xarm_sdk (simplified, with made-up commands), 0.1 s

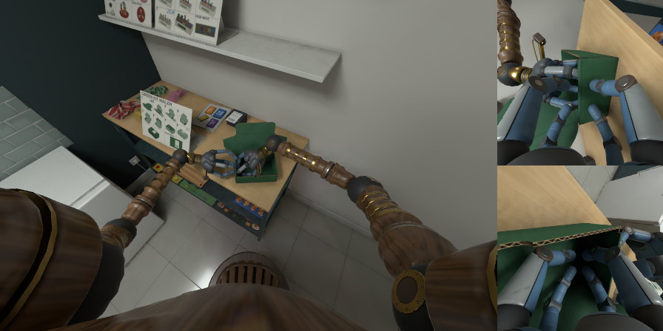R 647 97 32, -8 59 -81, 62 66 42, 28, tips 0 -25 179, 23 -4 179, -3 22 179, -25 0 179. L 642 141 84, 13 -94 -33, -73 13 -67, 59, tips 0 39 179, 39 0 179, 0 -40 179, -38 0 178. Base. Head 5 55. Camera 108 8 860, 57 5 -82, 9 -100 0
right.set_servo_cartesian([647.1, 96.9, 31.7, 152.3, -24.6, 148.9])
right.set_gripper_position(122)
right.move_thumb(0.0, -25.4, 179.0)
right.move_index(22.9, -3.5, 178.5)
right.move_middle(-2.5, 22.2, 179.0)
right.move_ring(-24.7, 0.0, 178.9)
left.set_servo_cartesian([642.0, 141.4, 84.4, -116.0, -42.0, -154.1])
left.set_gripper_position(257)
left.move_thumb(0.0, 39.1, 178.8)
left.move_index(39.1, -0.3, 178.8)
left.move_middle(0.0, -39.5, 178.7)
left.move_ring(-38.3, 0.0, 177.7)
base.move(0.0, 0.0, 0.0)
head.move(4.9, 55.0)

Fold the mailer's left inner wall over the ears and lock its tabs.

right.set_servo_cartesian([643.7, 106.0, 29.9, 152.5, -24.5, 149.1])
right.set_gripper_position(187)
right.move_thumb(0.0, -25.0, 179.1)
right.move_index(34.9, 7.4, 183.0)
right.move_middle(6.6, 38.0, 183.9)
right.move_ring(-24.3, -0.1, 178.4)
left.set_servo_cartesian([642.2, 130.4, 82.7, -114.7, -42.2, -154.8])
left.set_gripper_position(259)
left.move_thumb(0.0, 39.1, 179.5)
left.move_index(39.3, 0.1, 178.8)
left.move_middle(-0.4, -39.6, 178.6)
left.move_ring(-40.2, 1.0, 179.2)
base.move(0.0, -0.1, 0.0)
